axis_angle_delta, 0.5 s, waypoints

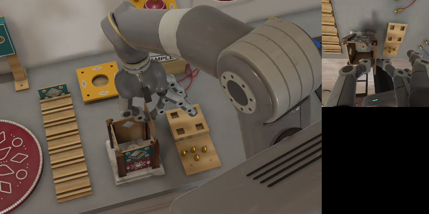R 467 47 1018, -11 -9 -99, -21 -97 11, 0, tips 0 -12 175, 30 95 176, 0 9 177, -30 99 175. Base. Camera -81 334 1931, 50 -29 -82, -49 -87 1

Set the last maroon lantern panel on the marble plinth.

position: -0.5 0.1 -5.9; rotation: -0.19 -0.98 -0.01 5.2; thumb: 0.0 1.9 -1.0; index: 0.0 0.0 0.0; middle: 0.0 -3.0 -1.7; ring: 0.0 0.0 0.0
base: 0.0 0.0 0.0
